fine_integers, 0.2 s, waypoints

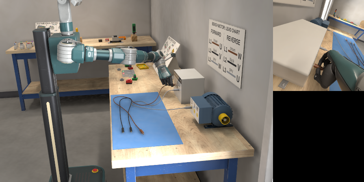R 676 20 884, 33 -2 -94, -2 -100 1, 0, tips 18 36 105, 19 57 107, 7 45 63, -10 43 56, -22 42 51. Base. Camera 300 -1788 1502, 8 94 -33, 99 -9 -4
67627,2028,88362,30819,-349,5270,4,1797,3576,10528,1855,5679,10712,660,4481,6261,-1007,4331,5574,-2183,4195,5087,0,0,0

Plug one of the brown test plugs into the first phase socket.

68554,2011,88469,30822,-320,5317,0,2121,5240,9521,2214,4044,9659,660,4484,6253,-1018,4359,5546,-2117,4140,5048,-1,9,1
